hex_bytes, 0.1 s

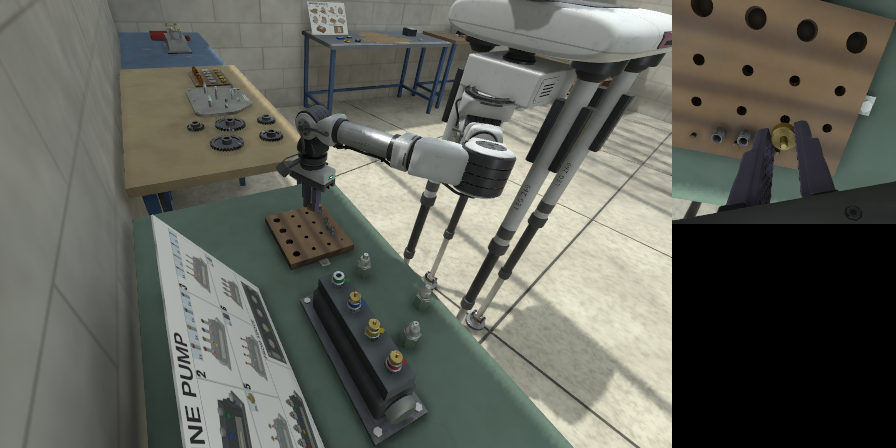R -27 503 684, 0 100 0, -80 0 59, 19. Base. Camera 596, 5 64 77, 100 -8 0

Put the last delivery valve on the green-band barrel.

8AA735785800800800EBC800800800
